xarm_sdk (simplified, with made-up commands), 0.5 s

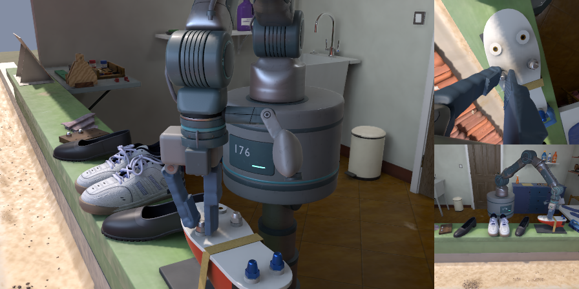R 616 225 143, -2 0 -100, -44 90 1, 12. Base. Camera 1060 598 470, -74 -59 -33, -62 79 -1
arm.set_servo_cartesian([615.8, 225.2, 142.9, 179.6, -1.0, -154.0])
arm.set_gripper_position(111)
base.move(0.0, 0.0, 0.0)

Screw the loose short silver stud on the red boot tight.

arm.set_servo_cartesian([623.9, 225.1, 141.4, 180.6, -0.2, -216.4])
arm.set_gripper_position(76)
base.move(0.3, 0.1, 0.0)
